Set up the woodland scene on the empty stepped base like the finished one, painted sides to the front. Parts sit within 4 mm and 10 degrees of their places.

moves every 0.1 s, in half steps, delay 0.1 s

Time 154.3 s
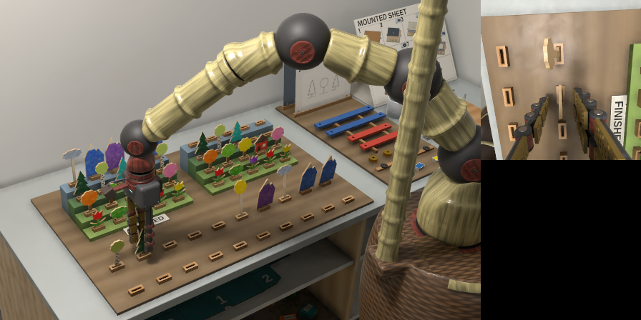C532 R450768587499600500443500582037e536636580

hold
hold
hold
hold
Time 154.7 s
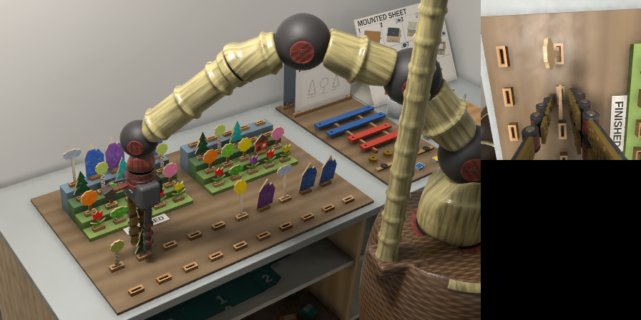C532 R450768587499600500443500582020e536636580

hold
hold
hold
hold
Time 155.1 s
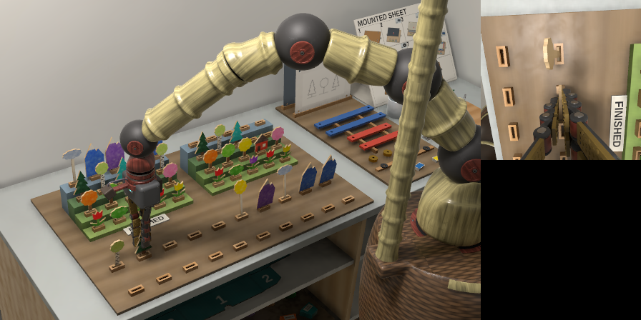C532 R450768587499600500443500582003e536636580

R502494500
R502482498
R502468498
R504448499
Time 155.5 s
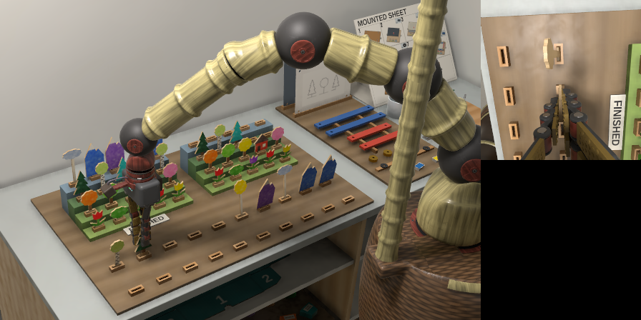C532 R450766587499600499443500582003e536636580

R507436504
R518436520
R534448540
R551456560
